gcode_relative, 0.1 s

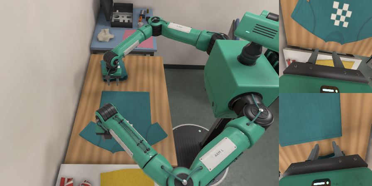R 685 -204 92, 0 0 -100, 100 0 0, 46. L 660 224 160, 0 0 -100, -100 1 0, 48. Base. Camera 566 645 999, -5 -65 -76, -100 1 5

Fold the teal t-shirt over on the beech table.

T1 G91 G1 X1.8 Y0.6 Z-4.1
T2 G91 G1 X8.8 Y-9.5 Z-16.6 A0.1 B0.3 C0.0 S45.0
